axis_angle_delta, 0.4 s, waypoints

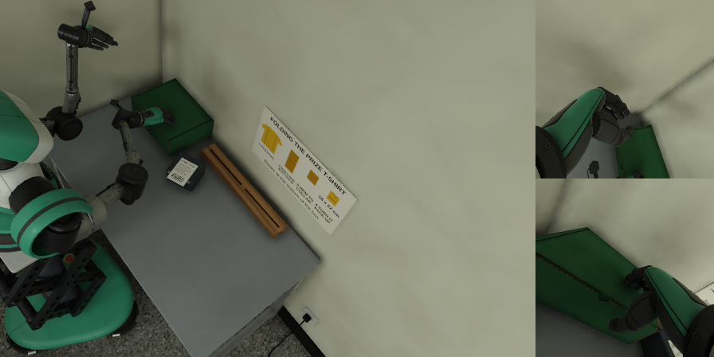R 610 131 105, 36 -5 -93, 93 -7 36, 76, tips 15 1 125, 21 92 125, 4 92 125, -13 93 121, -28 93 108. L 543 311 433, 75 -22 -63, -6 -96 27, 20, tips 15 -29 124, 21 -64 125, 4 -65 125, -12 -65 121, -28 -68 110. Base. Camera -82 -816 1534, 50 27 -82, 70 -69 19

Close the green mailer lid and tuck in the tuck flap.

right position: 0.1 0.0 -0.8; rotation: 0.73 0.69 -0.01 0.7; gripper: 7.6; thumb: 0.0 0.0 0.0; index: 0.0 0.0 0.0; middle: 0.0 -0.1 0.0; ring: 0.0 0.0 0.0; little: 0.0 0.2 0.0
left position: 0.0 0.0 0.0; gripper: 2.0; thumb: 0.0 0.0 0.1; index: 0.0 0.0 0.0; ring: 0.0 0.0 0.0; little: 0.0 0.0 0.0
base: 0.0 0.0 0.0
